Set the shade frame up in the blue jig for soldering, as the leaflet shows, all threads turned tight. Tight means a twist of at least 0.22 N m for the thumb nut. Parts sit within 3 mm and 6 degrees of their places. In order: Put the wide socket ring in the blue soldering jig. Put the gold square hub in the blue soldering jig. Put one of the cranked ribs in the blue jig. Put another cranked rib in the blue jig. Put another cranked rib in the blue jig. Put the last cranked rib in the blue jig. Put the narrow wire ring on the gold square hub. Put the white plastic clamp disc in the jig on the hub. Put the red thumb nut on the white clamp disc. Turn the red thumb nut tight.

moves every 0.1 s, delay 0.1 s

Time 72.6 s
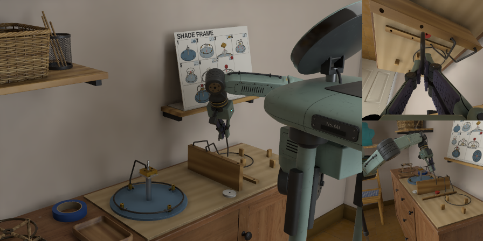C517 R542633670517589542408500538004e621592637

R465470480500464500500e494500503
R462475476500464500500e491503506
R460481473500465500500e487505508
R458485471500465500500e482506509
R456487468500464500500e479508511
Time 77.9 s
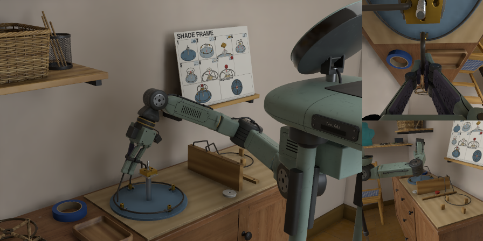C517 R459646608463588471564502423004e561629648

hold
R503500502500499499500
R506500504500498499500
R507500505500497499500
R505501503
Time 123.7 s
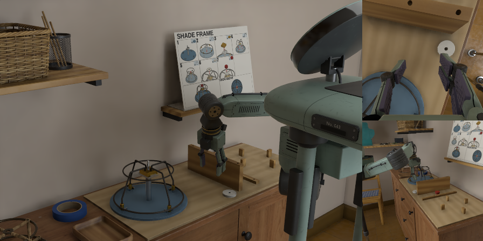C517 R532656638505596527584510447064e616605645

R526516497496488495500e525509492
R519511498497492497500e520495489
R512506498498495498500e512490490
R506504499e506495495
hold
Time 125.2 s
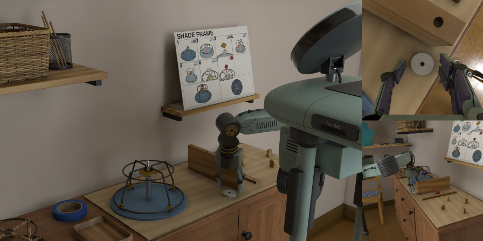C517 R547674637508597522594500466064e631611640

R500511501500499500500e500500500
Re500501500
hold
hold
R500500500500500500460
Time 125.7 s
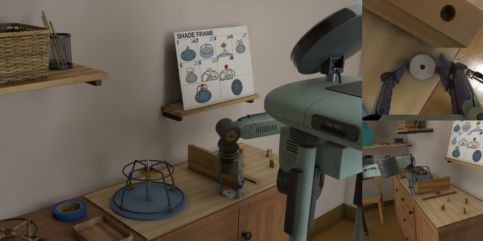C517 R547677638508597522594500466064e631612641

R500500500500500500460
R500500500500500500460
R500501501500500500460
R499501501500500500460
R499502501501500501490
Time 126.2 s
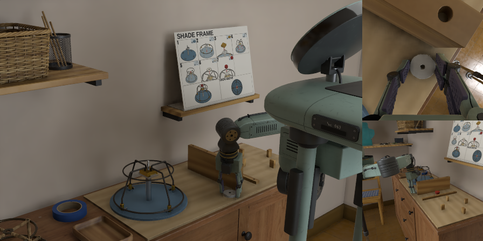C517 R547677638509597521594499466049e631612641

R499502501501500501490
R500502501500501500490
hold
hold
hold
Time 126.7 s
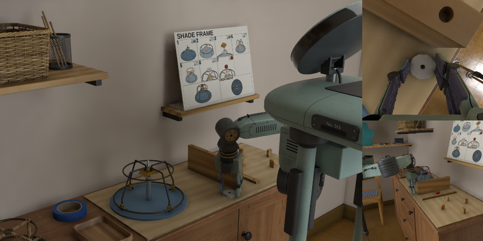C517 R547677638509597521594499466048e630612641

hold
R497492500501499501500
R494482499501497501500
R484474496500493500500
R472471494500489500500
R463468492500486499500e464482510
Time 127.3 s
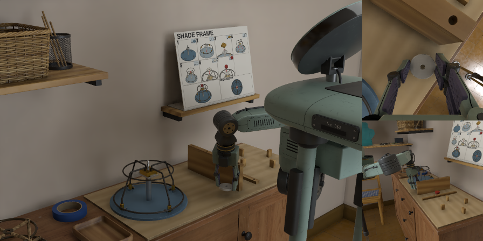C517 R542669637506597523596500473048e628609641

R458465490500484500500e460481509
R456464489500484500500e458482507
R456465490500483500500e458485505
R454466490500482500500e457487503
R454468490500483501500e457488501
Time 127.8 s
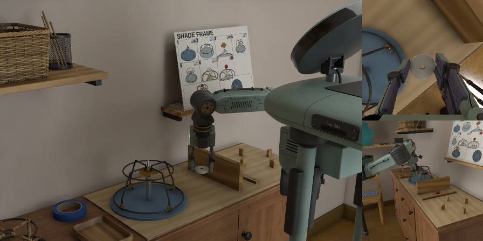C517 R519650631500597523600499503048e606600645

R451469489500482501500e455489499
R450472489500481500500e455491497
R449479490500479500500e455496496
R449486491500477501500e458500496
R453496493500477501500e463505497
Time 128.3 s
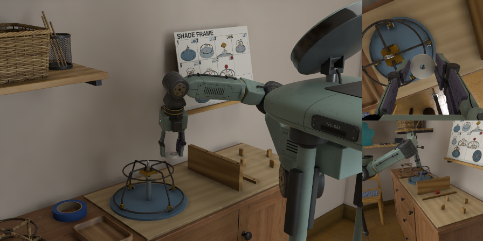C517 R492635625493597521592498539048e581595644

R460503495501478501500
R472507497501483501500
R482507499500489501500
R490505500500494501500
R496502500500497501500
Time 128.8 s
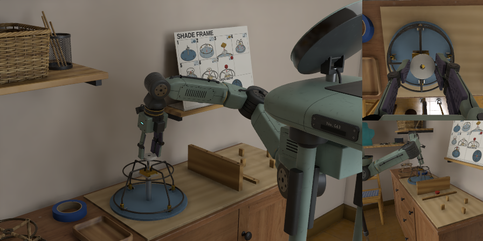C517 R475637622486597518575499566048e566599643

hold
R500500500
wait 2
R501501500
R501502499
R501503498
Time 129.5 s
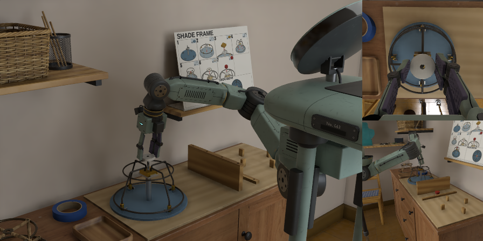C517 R475637622485597518574499567048e566599643

R500504499
R500505500
R500505500
R500505500
R500506500
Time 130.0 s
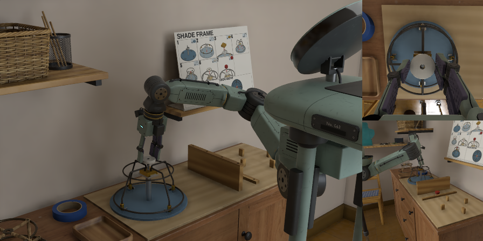C517 R475639622485597518574499567048e566601644

R500506500
R500505500e501499500
R500505500
R500505500
R500504500
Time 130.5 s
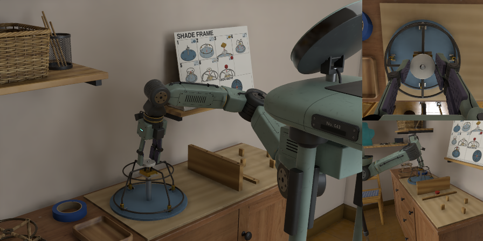C517 R475642622485597518574499567048e566601644

hold
hold
R500500500500500500515
hold
hold
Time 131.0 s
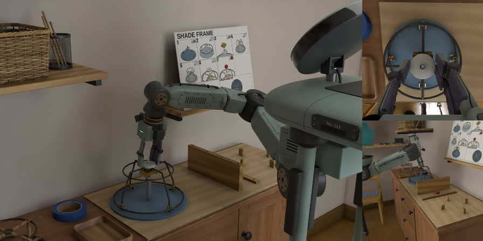C517 R475643622485597518574499567049e566602644

hold
hold
hold
R501499500
R502490500
R505481502
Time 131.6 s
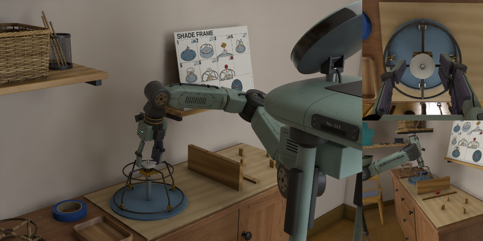C517 R475643622485597518574499567063e566602644

R516482514499502500500
R526490527499505500489e529497505
R535496535498511499500e537499506
R539499536497516499500e538500505
R541502536497520499500
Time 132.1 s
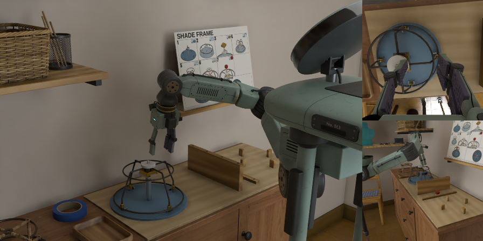C517 R488636634487598517582500558053e577600646

R542504536497523498500
R541505535496525498500e534504501
R542506535495527499500e535501498
R543506535495528499500e535502497
R542506535495528500500e533504496
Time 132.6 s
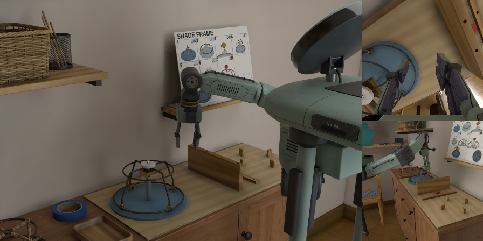C517 R510639653496599513599502515052e598602647

R542506535496529500500e532504495
R542507535496529501500e531506495
R542511534496529501500e531508494
R539517532496529501500e527509494
R535527528496530501500e525513495
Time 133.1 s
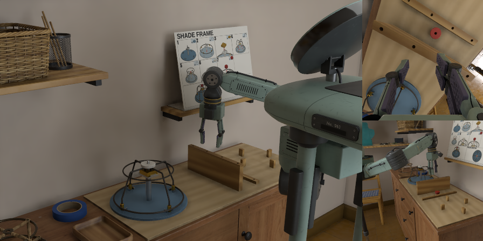C517 R533643672499600505592503461052e615605645

R528533521497527501500e520515497
R520535514498522500500e515516498
R512533507499515499500e510514499
R505525502499510499500
R503517501500506500500
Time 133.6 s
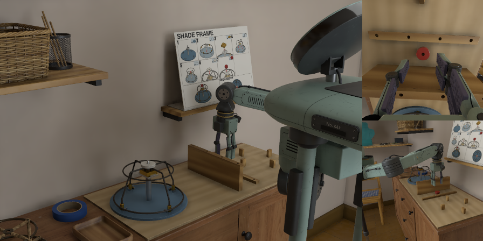C517 R544661681500600500569500427052e625613643

R501510500500503500500
hold
R500501500
hold
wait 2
R499510499
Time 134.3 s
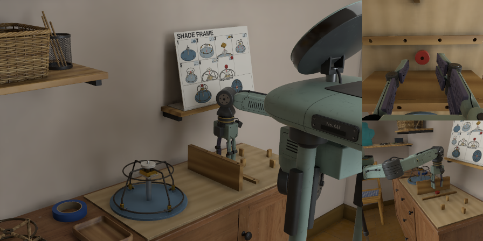C517 R545664681500600500566500425052e626616644

R498519499
R499524500e502509501
R499523500
R500520499500501500500
R499515499
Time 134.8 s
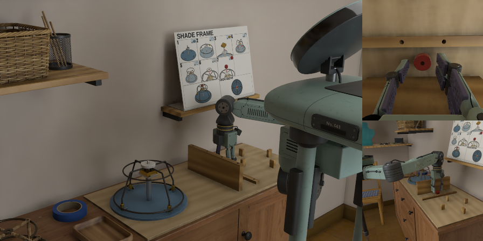C517 R544674681500600500566500425052e627620644

R500508500
hold
hold
R500499500500500500460
R500500500500500500460
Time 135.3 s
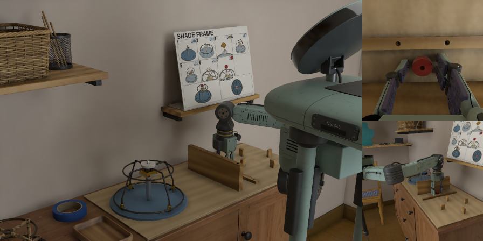C517 R544678681500600500565500424052e627622645

R500500500500500500460
R500500500500500500460
R500500500500500500463
hold
hold
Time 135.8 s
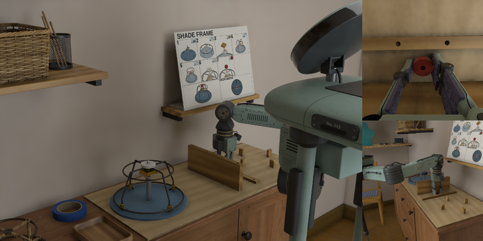C517 R544678681500600500565500424034e627622645

hold
hold
hold
R500490500500499500500
R500479500500497500500
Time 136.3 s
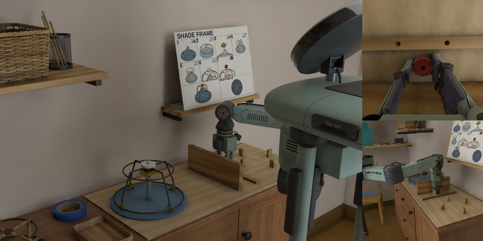C517 R544677681500600500565500424033e627622645

R501469499500492500500e498483498
R501461498500486500500e498480497
R499454496500480500500e495480498
R494448493500474500500e491479499
R486451486500470499500e485480501
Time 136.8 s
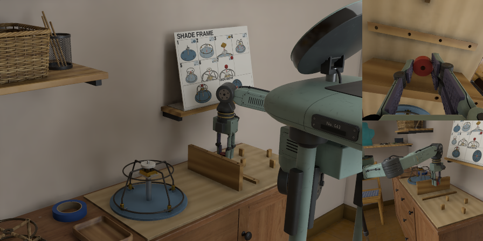C517 R544657679500600500582500443033e626614643

R478457479500467499500e480483503
R469467474499466500500e474487506
R463475470499466500500e470488506
R460483467500467500500e470481502
R459487466500468500500e468483502
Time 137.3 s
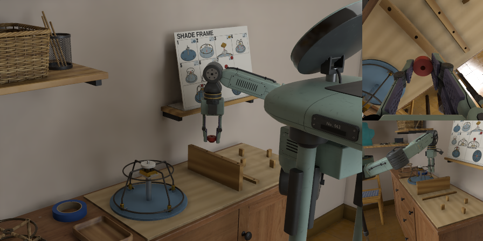C517 R529637666500600500600500503033e614605645

R457488466500467500500e464490504
R457489466500467500500e460496505
R457490466500467500500e458499504
R456491465499467501500e456500502
R457496466499468501500e457502500
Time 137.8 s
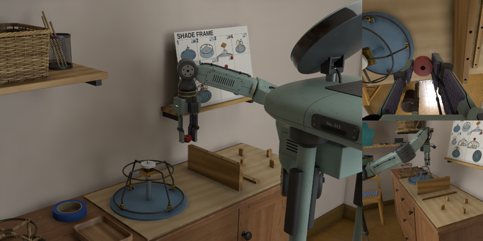C517 R506631647501600501579499561033e593599647

R456500465500468501500e455503498
R458505466500470500500e457504496
R460509467500471500500e460507495
R466512472500476501500e465509495
R472512478500481501500e473508495
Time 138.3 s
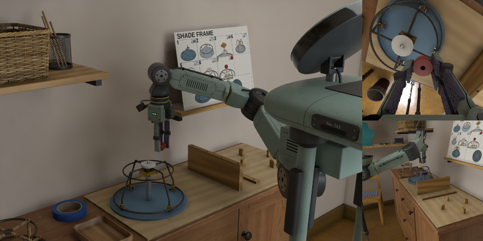C517 R483633628501600500534499594033e569601645

R480509484500486501500e481506496
R487506489500491501500e487504497
R493504494500495500500e493502498
R497502498500498500500
hold
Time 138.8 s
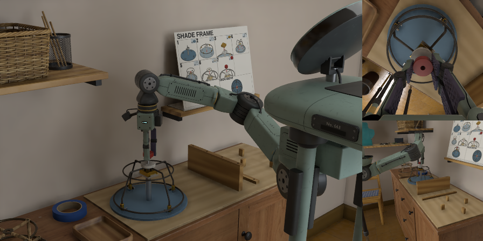C517 R475637622500600500514499599033e559604642

R500500500
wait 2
R500500499
R500501499
R500503499
R500504500
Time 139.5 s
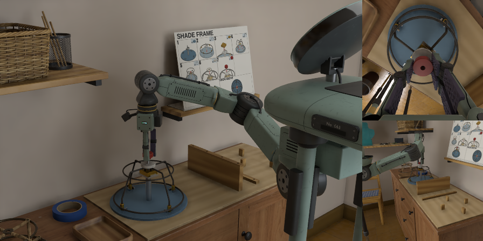C517 R475637621500600500514500599033e558604642

R500504500
R500504500
R500505501
R500505501
R500504500
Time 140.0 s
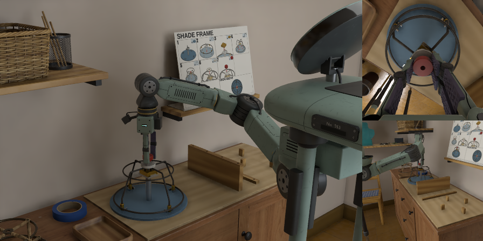C517 R475640622500600500514500599033e559605643

hold
R500500500
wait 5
R499500500500523500500
R499500500500545500500e503489497
R500500500501554500500
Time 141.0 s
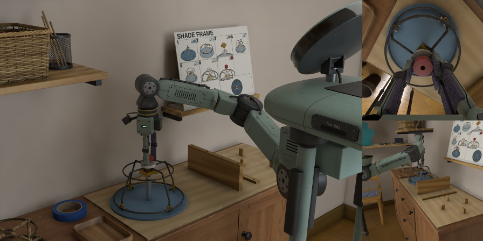C517 R475640622500600500527500596033e559605643

R500500500500554500500e503486496
R500500500501554500500
R500500500501555500500e504485495
R500500500500555500500
R500500500500555500500
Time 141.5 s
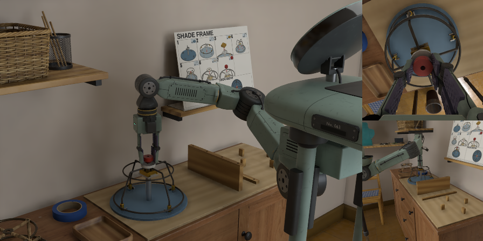C517 R475640622500600500596500528033e561598641

R500500500500555500500e501497499
R500500500500551500500
R500500499501540500500e500500500
R501500499501526500500e499506502
R501500499500519500500
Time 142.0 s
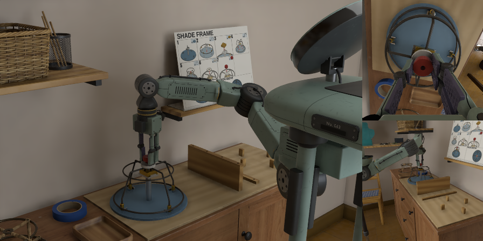C517 R475640622500600500579500439033e562596640

R501500499500518500500
R500500499500517500500
R500500499500517500500
R501500499500518500500
R501500499500518500500
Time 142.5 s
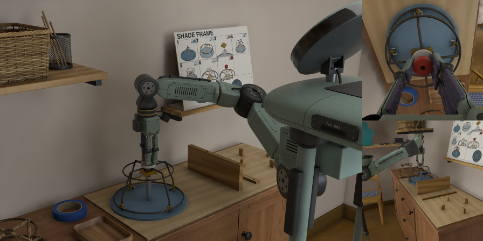C517 R475640622501600500554500416033e561596640

R501500499500518500500e500504502
R500500499500518500500
R500500499500518500500
R500500499501518501500
R500500499501517501500
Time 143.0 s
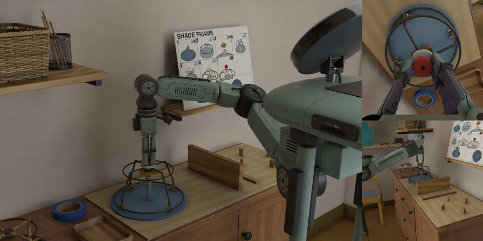C517 R475640622501600500521500402033e561596640

R500500499501517500500
R500500499501518500500e500502501
R500500499501518500500e499507503
R500500499501518500500
R500500499501520500500
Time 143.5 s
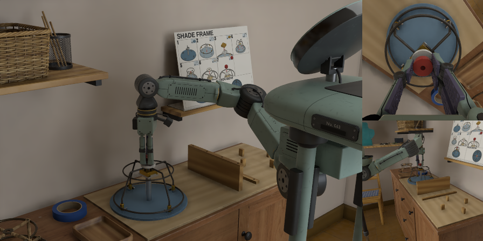C517 R475640622501600500487500401033e561597641

R500500499501532500500
R500500499501544500500e501499499
R500500499501537500500
R500500499501526500500
R500500498501519500500
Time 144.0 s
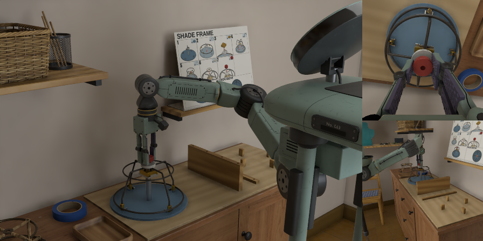C517 R475640622500600500434500425033e562596640

R500500499501518500500
R500500499501518500500
R500500499501520500500e499503501
R500500499501533500500
R500500498500546500500e499499500
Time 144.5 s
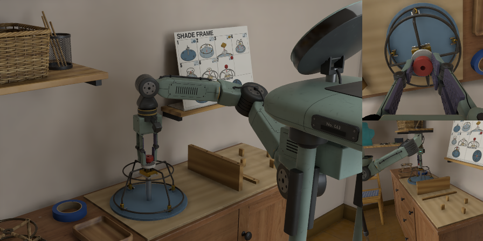C517 R475641622500600500411500454033e562596640

R499500499500553500500e498503501
R499500499500555500500
R499500499500554500500e499502500
R499500499501551500500
R499500499500531500500
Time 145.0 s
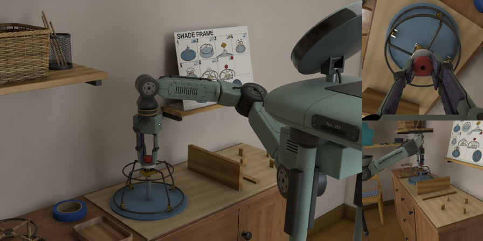C517 R475641622500600500411500546033e562596640

R499500499500512500500
hold
hold
R499500499500500500512
hold
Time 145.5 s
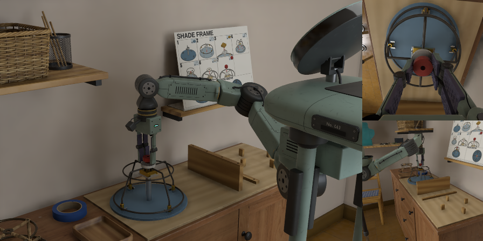C517 R475641622501600500428500569033e562595640

hold
hold
R500500501500496500500
R500500500500478500500
R500500500500459500500
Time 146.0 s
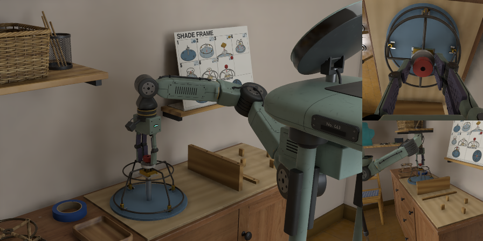C517 R475641621501600500427500568045e562595640

R500500500500451500500
R500500500500448500500e497512504
R500500500500448500500
R500500500500449499500
R500501500500449499500e496512503
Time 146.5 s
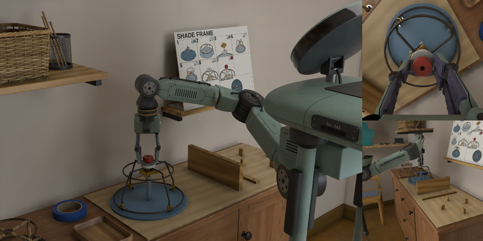C517 R475640621500600500401500487045e560602642

R500501500500448500500e497504501
R500500500500449500500e502495499
R500500500500449500500
R500500500500448500500e498505501
R500500500500448500500e500496499
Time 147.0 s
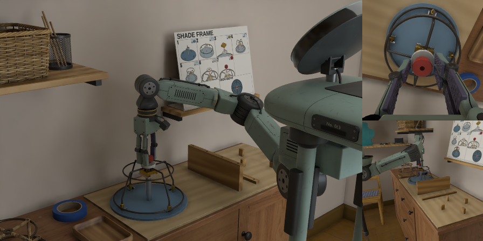C517 R475641621500600500454500411045e559605643

R500500500500449499500e501496499
R500500500500448500500
R500500500500448500500e501499500
R500500500500449500500e502495499
R500499500500448500500
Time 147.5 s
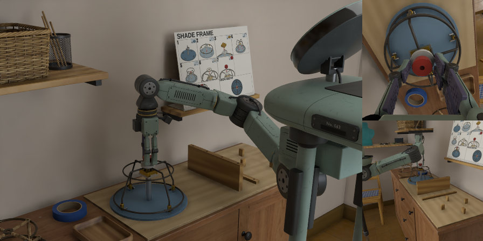C517 R475641621500600500548500412045e559605643

R500500500500448500500e500500500
R500501501500448500500e502494499
R501499500500450500500
R500500500500449500500e500500500
R499501500500448500500e501494498
